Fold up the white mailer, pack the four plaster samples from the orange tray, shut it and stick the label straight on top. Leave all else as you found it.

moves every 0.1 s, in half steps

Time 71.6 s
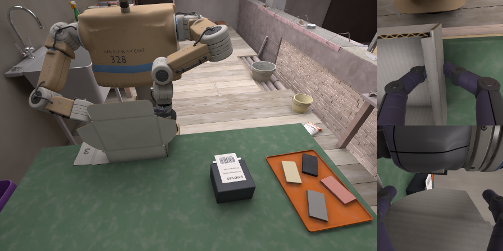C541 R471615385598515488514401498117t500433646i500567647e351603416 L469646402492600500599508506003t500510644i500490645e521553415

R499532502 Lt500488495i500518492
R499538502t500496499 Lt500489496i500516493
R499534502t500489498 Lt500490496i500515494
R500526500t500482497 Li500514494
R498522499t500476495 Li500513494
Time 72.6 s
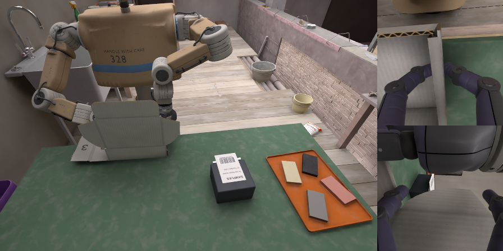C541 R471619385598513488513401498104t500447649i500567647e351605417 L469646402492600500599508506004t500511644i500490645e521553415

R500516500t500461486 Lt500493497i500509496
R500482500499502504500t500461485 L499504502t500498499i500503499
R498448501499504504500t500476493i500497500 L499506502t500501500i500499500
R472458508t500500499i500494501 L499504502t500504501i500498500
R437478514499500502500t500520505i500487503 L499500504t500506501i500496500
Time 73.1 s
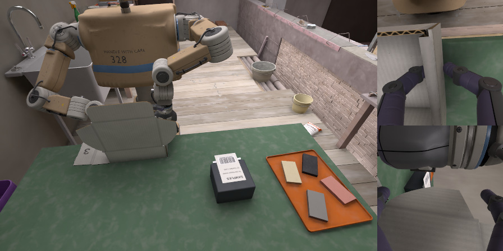C541 R468612385598515486515401498117t500429644i500563648e348602416 L469647401492600501599508506009t500513644i500487645e521554415

R404494521500496500500t500527505i500481503 L498494506t500509501i500493500
R384496525500496500500t500505501i500500499e396476533 L499486504t500507501i500492501
R377500527499496502500i500504497 L499468502i500495501
R377500527501496502500t500499498i500505497 L499444502t500502501e503460505
R377502527501494502500t500505499i500500498 L502420501e503444509
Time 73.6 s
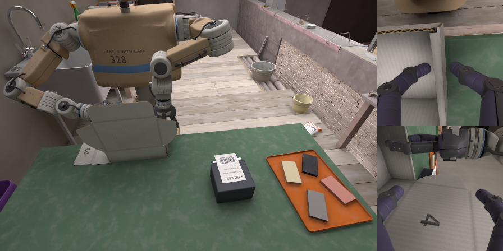C541 R437612391598517489517401497098t500443646i500557647e322596426 L469639402492600500599508506025t500521646i500480646e522550415

R376504529501494504500t500504500i500492500 L496408499499500502500t500496500i500504500e507440512
R376508529500496506500t500504500i500495500 L468428488498500512500t500495500e498464508
R379510528500496506500t500509500i500490500 L439460475500498521500t500495500i500504500
R379516528501496504500t500508500i500495500 L419484465500496527500t500498499i500503499
R379526526501496504500t500507500i500495500 L415502463497496530500t500494498i500510497
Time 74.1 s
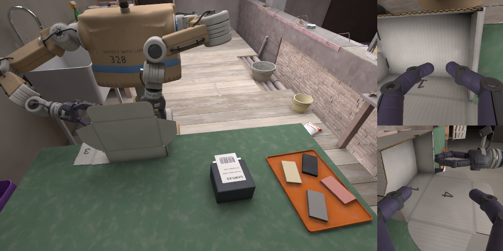C541 R405615398597522492522402497078t500454646i500548647e301582443 L455626396477597499597523508014t500515645i500485646e521543416

R382542524501496504500t500505500i500495500 L433536473496498526500t500497499i500504499
R387556522499496504500t500505500i500490500 L457570483499498518500t500493498i500510497
R390570518499496504500t500506500i500495500 L481594494t500503502i500496502
R397574515501496504500t500504500i500495500 L496596501t500504502e490562497
R412570513501498504500t500504500i500495500 L503576503498500501500
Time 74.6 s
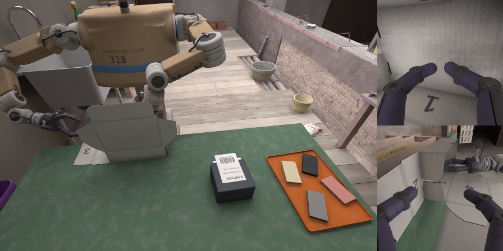C541 R376632402596526494526403498062t500461646i500540647e295574453 L447645392467594499594533509011t500514646i500487646e517558414

R431562512t500505500i500489500 L503550503
R463572512499498502500t500505500i500495500 L503524505
R493582510t500505500i500495500 L501514504t500506502
R536556507t500505500i500495500 Lt500509504
R563522507t500505500i500495500 Lt500511505
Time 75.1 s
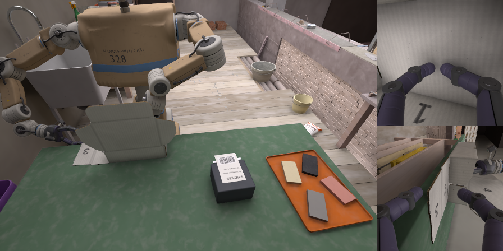C541 R374648405596526495526403498045t500469646i500530647e299583450 L447648392467594498594534508006t500509642i500486646e517561414

R556484502t500502500i500497500 Lt500512506
R532462497499498502500t500507499i500490498 Lt500513506
R519438487499492502500t500504499i500494499 Lt500515507
R518424476500488500500t500509498i500488497 Lt500516507
R528418469500486500500t500499500i500504501 Lt500517507
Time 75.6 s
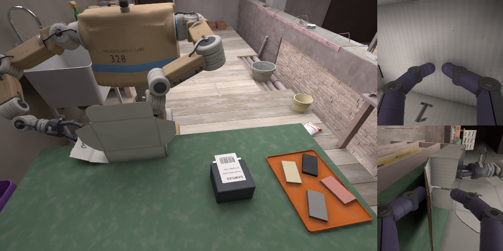C541 R382635402596527501527404500028t500475645i500520645e298580448 L447648392466594498594534508008t500510644i500486646e517561414

R542418467500488500500 Lt500517507
R556420469500488500500t500496501 Lt500518507
R566428470501490498500e520496456 Lt500519507
R577440473i500501500 Lt500520506
R581452481t500501500 Lt500521506
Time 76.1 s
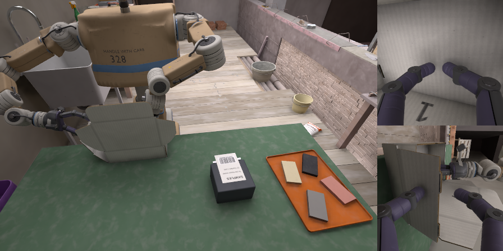C541 R397618394596527509526404501040t500470646i500527647e302579438 L447648392466594498594534508009t500511644i500486646e517561414

R583466494 Lt500522506
R580478504t500506500i500496500 Lt500522506
R562500509500500487500t500505499i500494499 Lt500522506
R540520512501500475500t500510497i500486496 Lt500522506
R510540514501502475500t500514495i500478492
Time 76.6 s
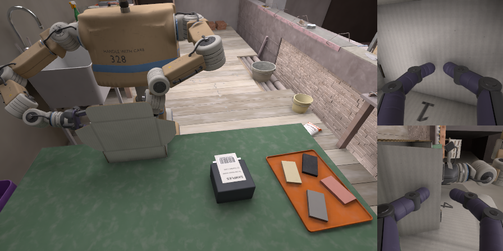C541 R413617395598516509516401501020t500480644i500517644e309586433 L446648392466594498594534508010t500512645i500486646e517561414

R490550512500502485500t500499501i500503501 Lt500522506
R484548510t500492504 Lt500522506
R483540507501500502500t500487505 Lt500522506
R477532506500500508500t500487504
R471530506500500513500t500486504 Lt500522506
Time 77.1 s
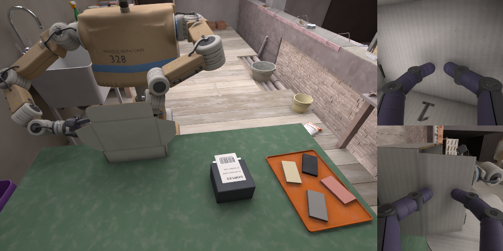C541 R407628396598515509515401501028t500478646i500523646e309590435 L446647392466594498594534508011t500513645i500486646e517561414

R478532504t500486504
R487532500499500504500t500499500 Lt500523506
R498522501t500505499
R501506502t500506498
hold
R501498502i500500501
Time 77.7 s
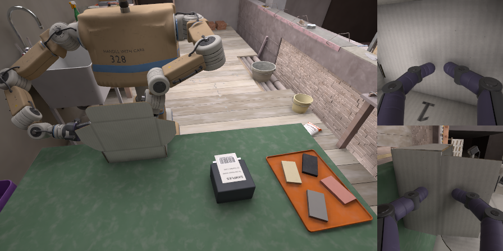C541 R405634396598518509518402501031t500476646i500523646e309591436 L446647392466594498594534508011t500513645i500486646e517561414

R504496501501500504500t500497500i500504501
R519490500499500525500i500505501
R536484498497498545500 Lt500523506
R537482501494498559500i500504500
R534484504494498567500i500505501
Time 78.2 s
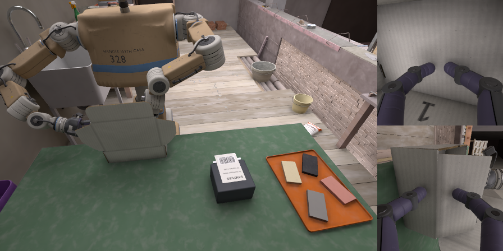C541 R409632396590543509543410503035t500473646i500525646e310585430 L446647392466594498594534508011t500513645i500486646e517561414

R528490504493498569500i500506501e546448424
R524496503493498569500e569444410
R522500505493498569500
R520504504493500571500e621432405
R520510504493500571500t500501499i500501500e641408416
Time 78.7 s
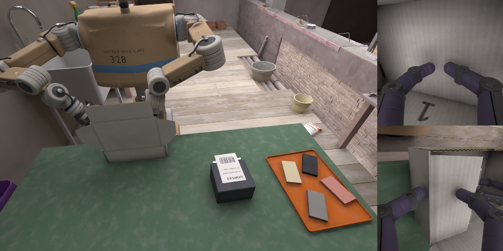C541 R413633397550587506586450508040t500472646i500529647e329570409 L446647392466594498594534508011t500513645i500486646e517561414

R518516503493500571500t500506499i500492499e663396433
R514526502494500567500t500506499i500491498e670414458
R510536503494500561500i500491498e663440479
R506550502496500541500e617476494
R501554502497500522500t500505499i500498500e571500501
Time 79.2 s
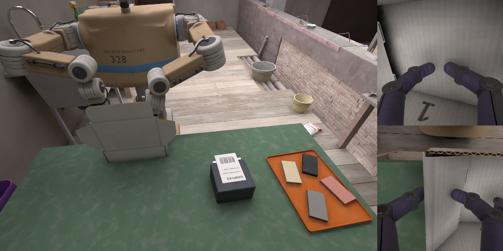C541 R415640397499600501600500509031t500475645i500522644e366552400 L446647392466594497594534508011t500513645i500486646e516561414

R498544501t500508498i500497500e533506502
R497526503t500509498i500496500e514500502
R497512503499500502500i500494500e508496500
R497506503t500508498i500493499e508494502
R495504503t500508498i500492498
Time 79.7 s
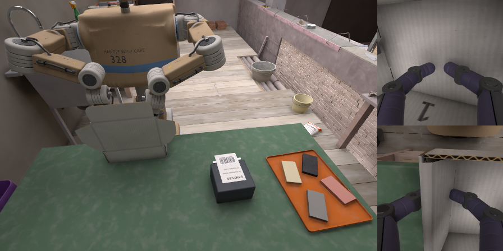C541 R414646396495600499599505509023t500480644i500519644e371551400 L446647392466594497594534508011t500513645i500486646e517561414

R493504502501500496500t500509498i500490498
R491502501502500486500t500509498i500488497
R489500503503500476500t500509498i500486496
R487498502504500466500t500509497i500482494
R489496501505500462500t500509497i500480493
